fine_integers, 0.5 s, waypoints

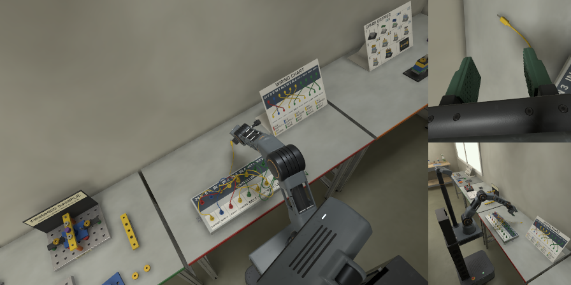R 648 -102 207, 54 -18 -82, -83 -28 -48, 57. Base. Camera -36 319 1287, 55 -22 -81, -54 -83 -13
64777,-10175,20715,-22123,17468,-8288,5666,0,0,0

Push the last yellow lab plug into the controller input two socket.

72193,-10020,12544,-27884,13971,-13014,5963,-3,0,0
